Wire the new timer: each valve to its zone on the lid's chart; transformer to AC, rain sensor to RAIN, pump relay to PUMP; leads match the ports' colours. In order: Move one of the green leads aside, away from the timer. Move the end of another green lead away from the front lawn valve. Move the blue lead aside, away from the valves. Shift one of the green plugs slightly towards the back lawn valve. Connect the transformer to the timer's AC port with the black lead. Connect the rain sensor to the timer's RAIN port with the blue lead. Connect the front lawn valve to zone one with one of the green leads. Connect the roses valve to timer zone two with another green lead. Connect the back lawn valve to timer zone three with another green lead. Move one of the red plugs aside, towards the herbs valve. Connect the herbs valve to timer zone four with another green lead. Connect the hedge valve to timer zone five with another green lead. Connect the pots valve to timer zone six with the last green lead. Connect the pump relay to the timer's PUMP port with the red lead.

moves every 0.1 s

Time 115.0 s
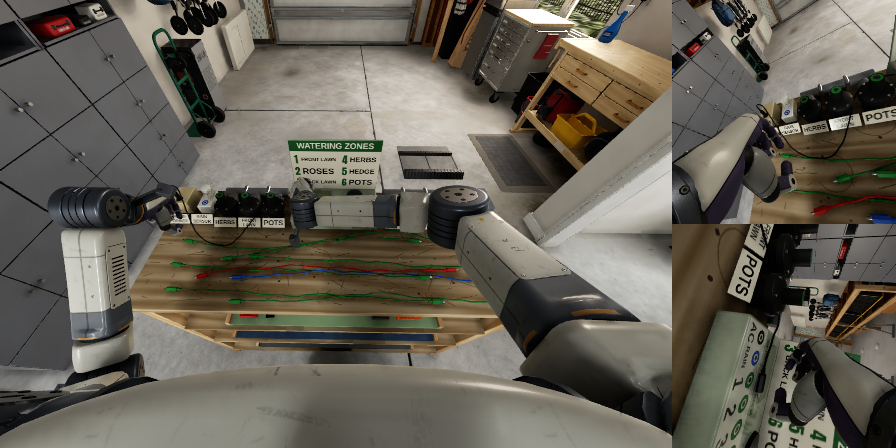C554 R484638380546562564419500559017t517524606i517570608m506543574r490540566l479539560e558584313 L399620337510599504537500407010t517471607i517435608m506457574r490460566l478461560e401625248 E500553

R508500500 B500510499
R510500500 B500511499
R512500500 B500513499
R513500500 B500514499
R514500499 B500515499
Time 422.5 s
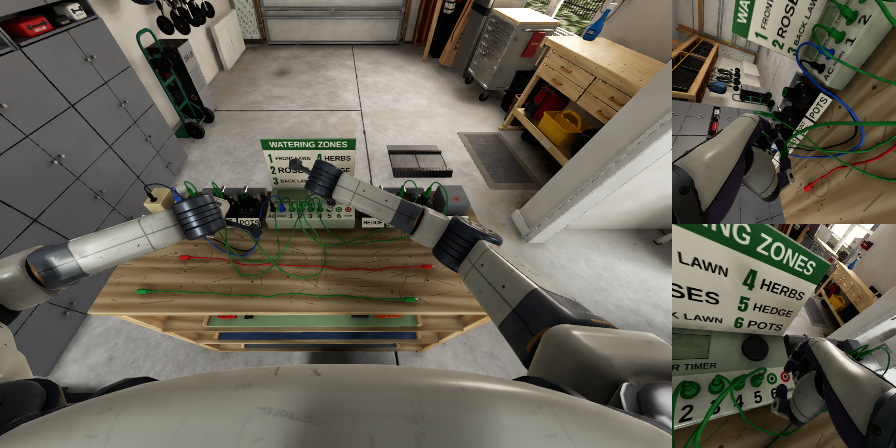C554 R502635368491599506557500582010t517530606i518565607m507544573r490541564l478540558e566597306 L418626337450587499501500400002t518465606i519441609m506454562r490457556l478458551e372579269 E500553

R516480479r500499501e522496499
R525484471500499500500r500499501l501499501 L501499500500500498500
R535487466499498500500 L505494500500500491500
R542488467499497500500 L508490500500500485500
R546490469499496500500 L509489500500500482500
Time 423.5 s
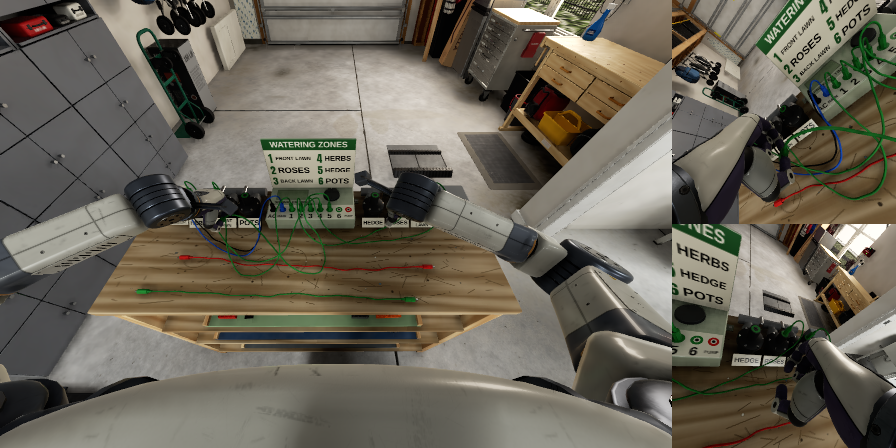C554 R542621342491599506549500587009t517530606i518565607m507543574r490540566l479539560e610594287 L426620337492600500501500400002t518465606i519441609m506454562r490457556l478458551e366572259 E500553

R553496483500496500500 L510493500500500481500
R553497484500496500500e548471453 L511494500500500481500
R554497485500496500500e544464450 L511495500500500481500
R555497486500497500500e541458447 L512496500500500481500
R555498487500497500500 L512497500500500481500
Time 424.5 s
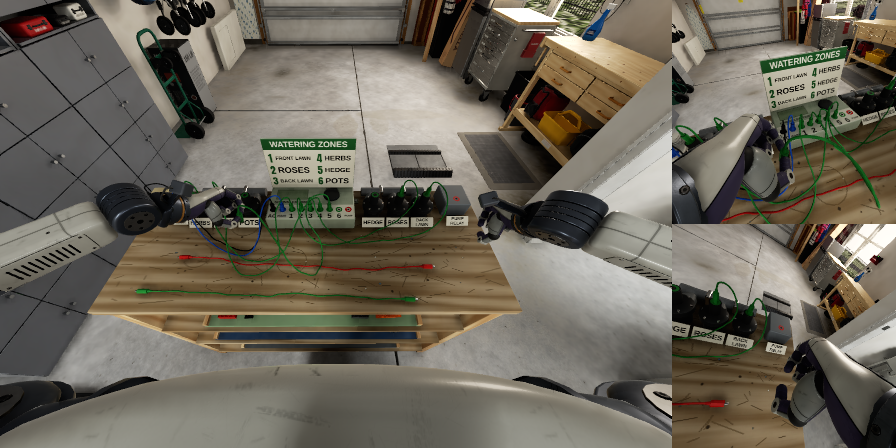C553 R592618329490599504538500592009t517530606i518565607m507543574r490540566l479539560e642556240 L441616338553585500500500400002t518465606i519441609m506454562r490457556l478458551e362566249 E500553

R513500498 L507503500
hold
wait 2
R500500500
L501500500
L510499501
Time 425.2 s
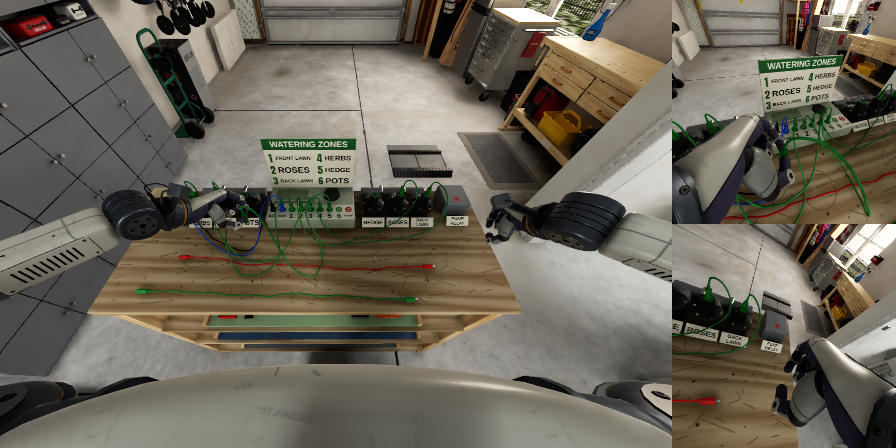C554 R597618327490599504537500593009t517530606i518565607m507543574r490540566l479539560e643553238 L443616337561579500500500400002t518465606i519441609m506454562r490457556l478458551e363567249 E500553

L522498501
L536498501500500499500e509520520
L546498502e514527527
L551498503e519531533
L553498504501500500500
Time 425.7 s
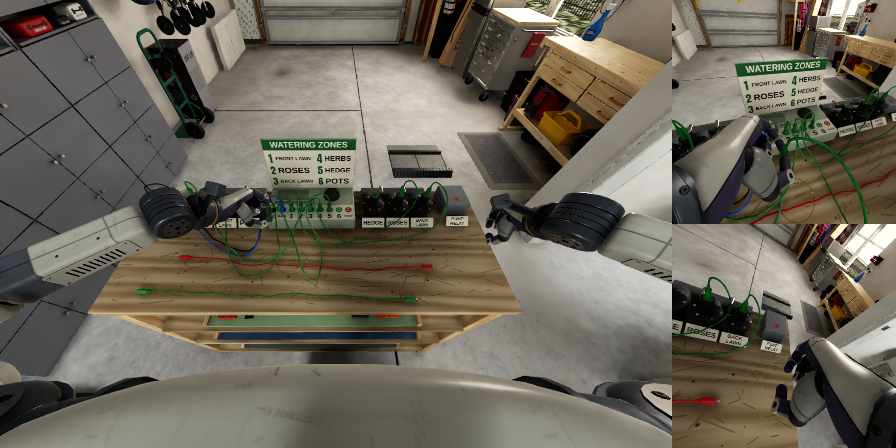C554 R597618327490599504538500593009t517530606i518565607m507543574r490540566l479539560e643553238 L462616338562578500500500400002t518465606i519441609m506454562r490457556l478458551e368579260 E500553

L554498506
L554499507
L554500509
L553501511501499500500
L552501514e544522535
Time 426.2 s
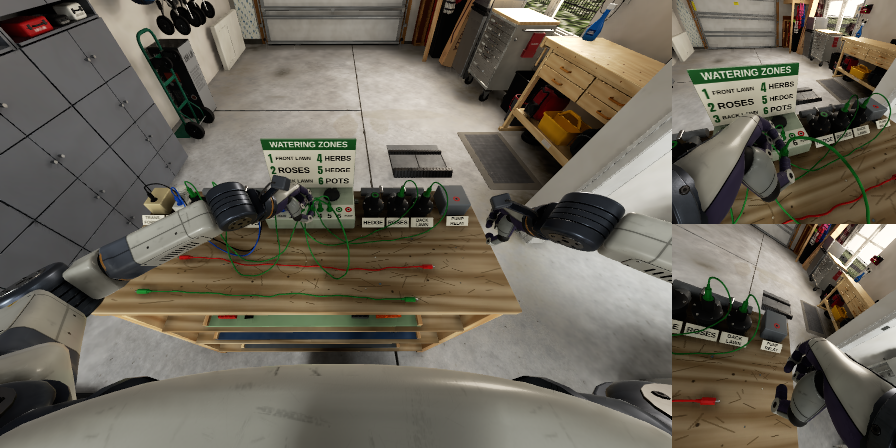C554 R597618327490599504538500593009t517530606i518565607m507543574r490540566l479539560e643553238 L487615342562579501500501400002t518465606i519441609m506454562r490457556l478458551e387596279 E500553

L552502516501500499500e546516533
L550503519t503485491i503516490
L549505522
L547507526t503481488i504519488
L544508530t502478486i505521486
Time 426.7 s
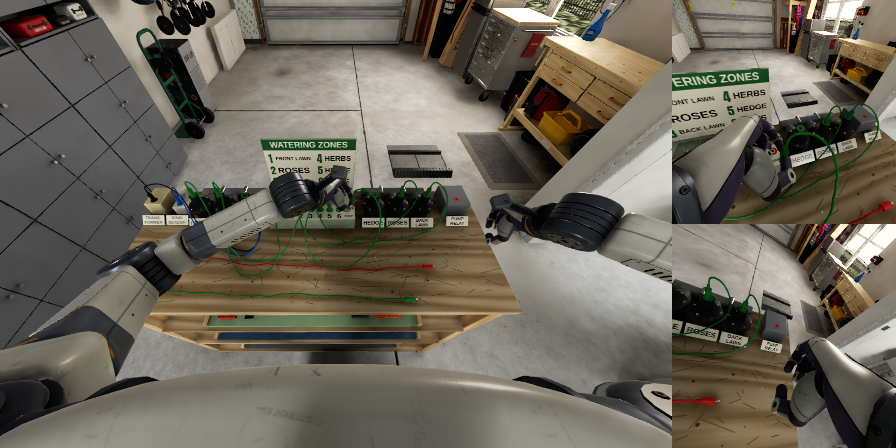C554 R597618327490599504538500593009t517530606i518565607m507543574r490540566l479539560e643553238 L516618353563578501500501400002t519465606i518441608m506454562r490457556l478458551e412602294 E500553

L539510535t502476483i505523483e542498521
L534511539t502473480i506525480e540495519
L527511539t503471477i507527477e535494515
L520511537e530493512
L513510532e523493509
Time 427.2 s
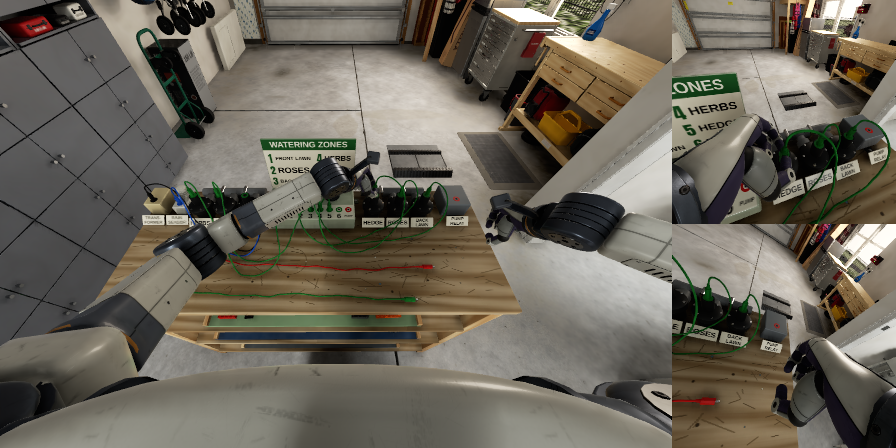C554 R597618327490599504538500593009t517530606i518565607m507543574r490540566l479539560e643553238 L531622370562578501500501400002t519464606i518441609m506454562r490457556l478458551e431600303 E500553

L507508525e517495506
L503505515e509497503
L500502507t503473478i507527478
Lt502476482i506525482m500500499r500499499l501499499
Lt501480485i505521485m500499498r500499498l500499498
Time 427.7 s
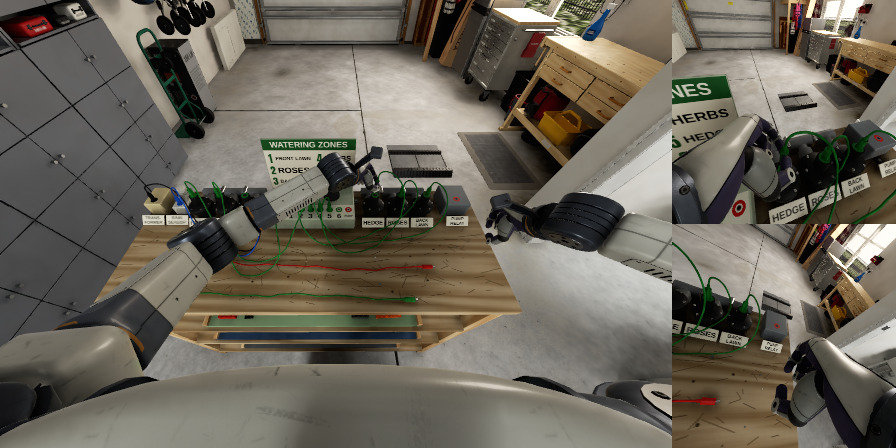C554 R597618327490599504538500593009t517530606i518565607m507543574r490540566l479539560e643553238 L534625379563578501500502400002t519464607i518440609m506454562r490457556l478458551e436598305 E500553

Lt501483489i504518489
L500505498501500498500t500486491i503515491
L500512495502500496500m500501501l501500501
L500514496
L500509499r500500501l501501501
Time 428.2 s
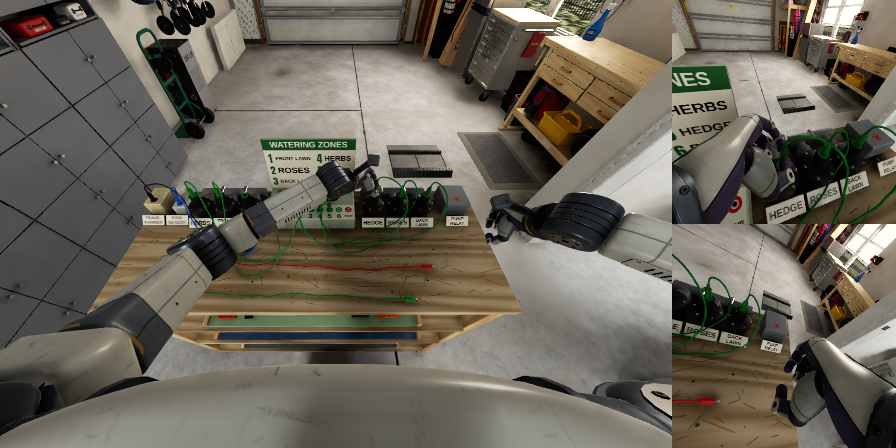C554 R597618327490599504538500593009t517530606i518565607m507543574r490540566l479539560e643553238 L535628377565576503500503400002t518464606i520441609m506454561r490456554l478457549e435602303 E500553

L500505502
L500505502
L501504501
L501503501
L500504501
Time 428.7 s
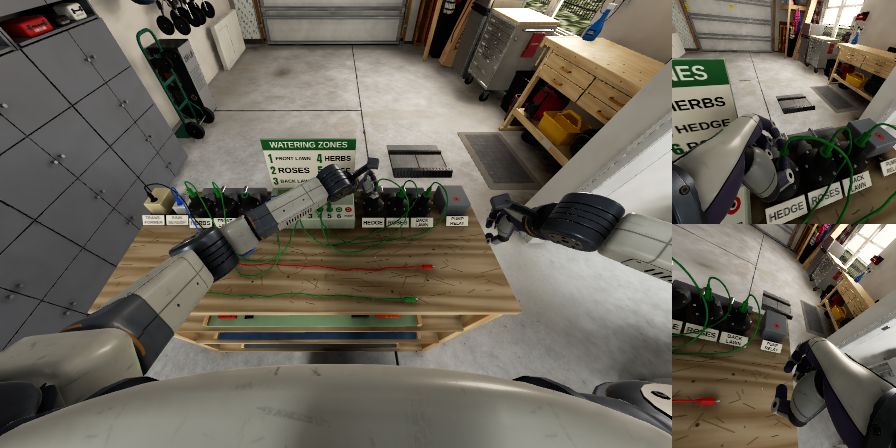C554 R597618327490599504538500593009t517530606i518565607m507543574r490540566l479539560e643553238 L535631378565576503500504400002t517464606i520440609m506455562r490457555l478458550e436602303 E500553

L499506500t503484490i502518488m500500501l500500501
Lt503481488i502521485
Lt504478486i504523483
Lt504475483i506525481
L500502501t504472479i506527478
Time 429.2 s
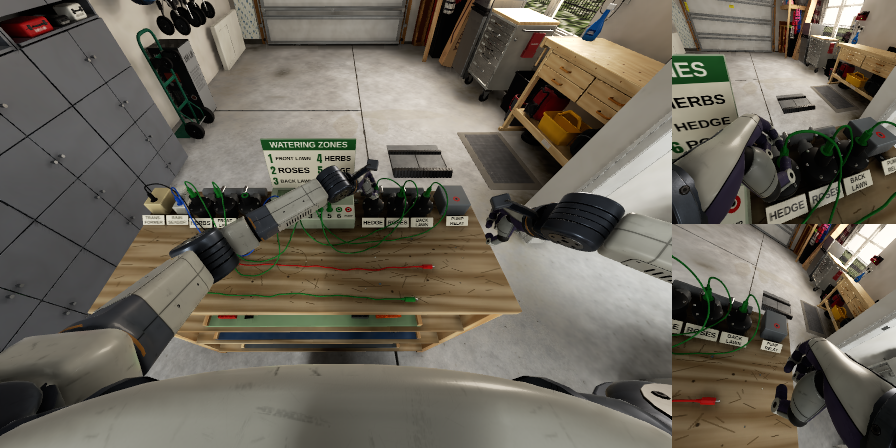C554 R597618327490599504538500593009t517530606i518565607m507543574r490540566l479539560e643553238 L535632378565576503500504400002t519465606i518441609m506455562r490457555l478458551e436603302 E500553

Lt504471477i507527477
Lt503471477
hold
hold
hold
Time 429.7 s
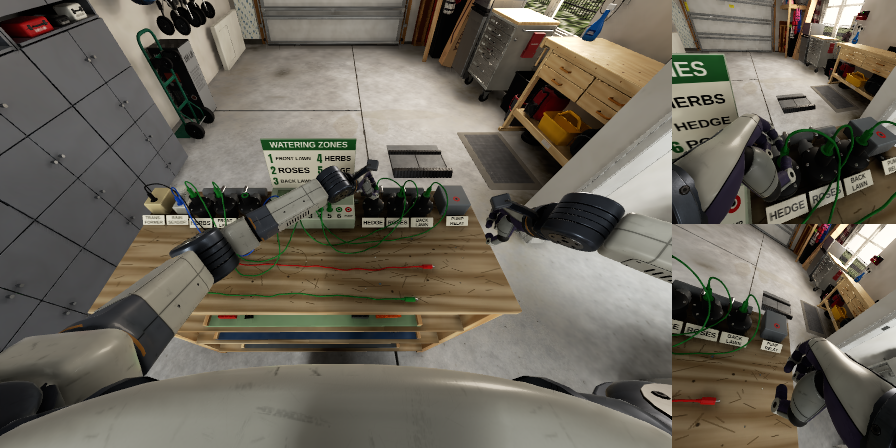C553 R597618327490599504538500593009t517530606i518565607m507543574r490540566l479539560e643553238 L535632378565576503500503400002t519465607i518441609m506455562r490457555l478458551e436603302 E500553

hold
hold
L500503500
L500505500
L500507500
L500508500
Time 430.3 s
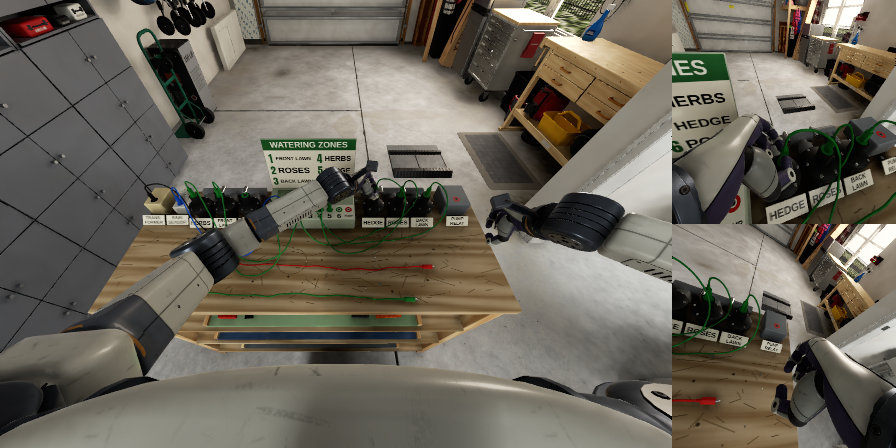C553 R597618328490599504538500593009t517530606i518565607m507543574r490540566l479539560e643553238 L535633378566575503500504400002t520464606i518441609m506455562r490457555l478458551e436603302 E500553

hold
Lt501477484i505523483
L500504501t500492496i502509496
L500502501t500501500i500499500
L501501501t500503500i499497500
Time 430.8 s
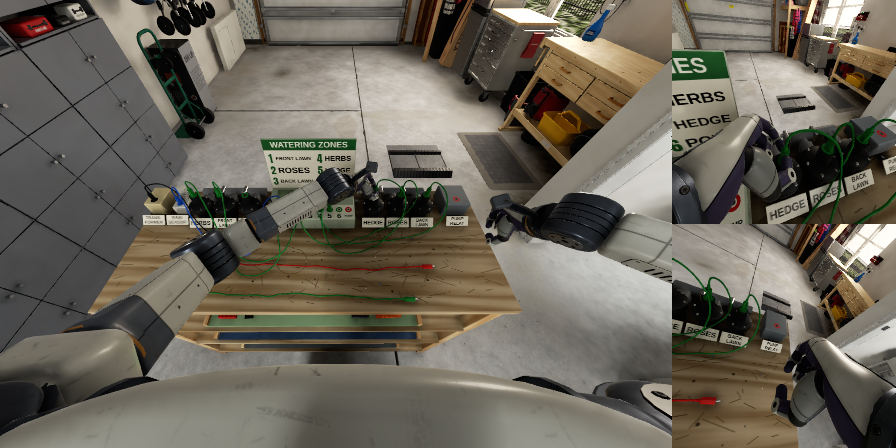C553 R597618328490599504538500593009t517530606i518565607m507543574r490540566l479539560e643553238 L534633378565576503500504400002t520465606i519441609m506455562r490457555l478458551e436603302 E500553

L501500500499500501500t500505500i499495500
L501498500499500506500i499496500
L501495500500500512500m500500501r500501501l500500501
L502494500500500517500t499501500m500501505r500502504l501502504e512481514
L501494501499499518500t498500500i500501499m500502507r500503505l501501503e514479514
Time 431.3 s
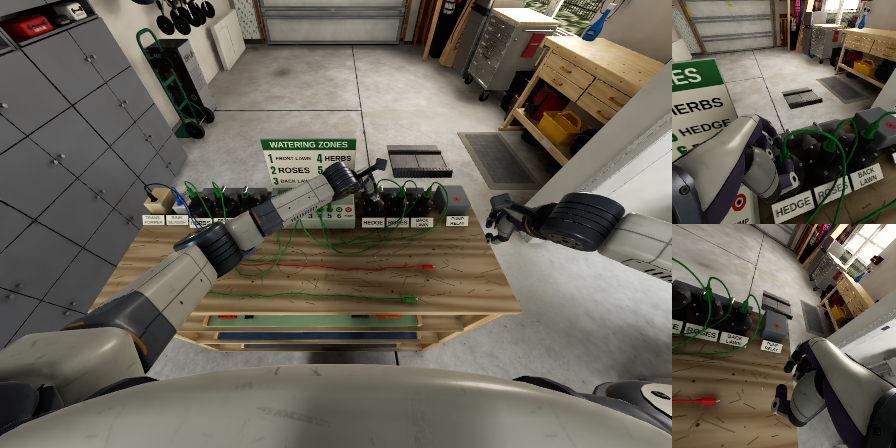C554 R597618327490599504538500593009t517530606i518565607m507543574r490540566l479539560e643553238 L534633378554584502500503400009t520470606i517436609m506455564r490458557l478459552e439599305 E500553

L502493501499499517500m500502508r500502506l501501504e517479513
L501493501499500517500m500500506r500501503
L502492500499500517500m500500504r500500502
L502492500499500518500r500500502l500500502
L502492500499500518500m500500502
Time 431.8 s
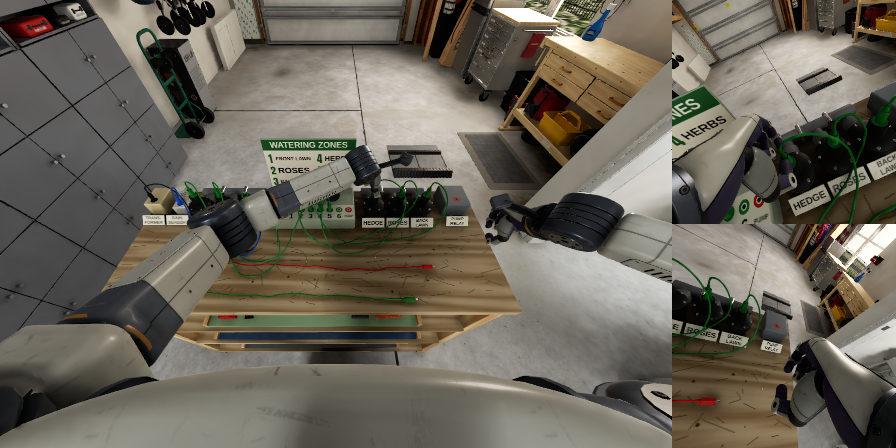C554 R597618327490599504538500593009t517530606i518565607m507543574r490540566l479539560e643553238 L534630378529596501500501400008t518470606i518436608m506457573r490460562l478460556e449589311 E500553

L502492500500500516500r500500502l500500502e520478508
L501495500500499510500r500500502e513483506
Lr500500502
hold
Ll501501501
